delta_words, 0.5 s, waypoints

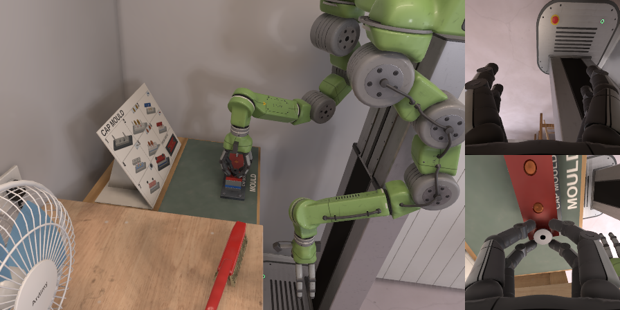R 69 629 908, 0 100 0, 97 0 -23, 18, tips 18 -17 147, 18 17 146, -18 17 146, -18 -17 147. L 301 824 654, 17 99 -1, 5 0 100, 126, tips 18 74 147, 18 -74 147, -18 -74 147, -18 74 147. Base. Camera 1520, 5 53 85, 100 -10 0

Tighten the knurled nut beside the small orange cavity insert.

R right 0 ccw 69 close 1t500499500i500500500m500500500r500500500 L right 0 B500500500
